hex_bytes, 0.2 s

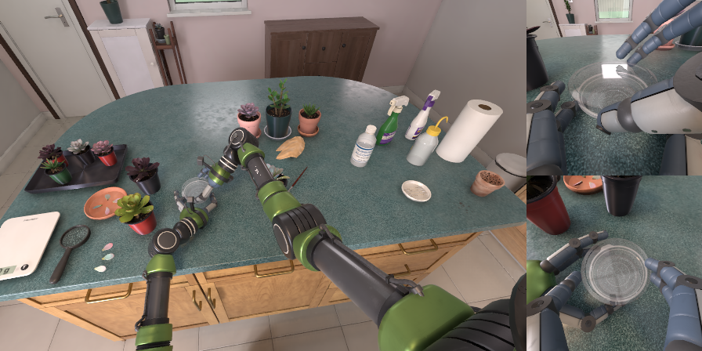R -221 640 552, -69 71 12, 9 -7 99, 91, tips 0 -54 145, 12 50 147, -12 58 147. L -234 679 545, -13 24 96, 99 11 10, 91, tips 0 47 146, 12 -75 146, -12 -47 149. Camera 1600, 0 72 69, 100 0 0

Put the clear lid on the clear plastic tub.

7E980D816800800800648800800800800800800800800800800800800800800800647800800800800800800800800800
